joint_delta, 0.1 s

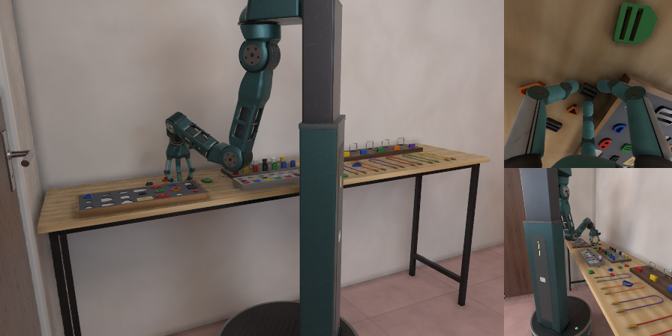R joints 9 10 111 -29 -93 -140, 451 -111 17, 0 0 -100, -53 85 0, 35, tips 0 -26 152, 22 13 153, -22 13 153. Torso joints 615. Base. Camera -294 1246 426, 30 -92 -24, -95 -31 -3

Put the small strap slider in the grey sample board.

R500497497500505503501t500500500i500499500m500500500 B500500500
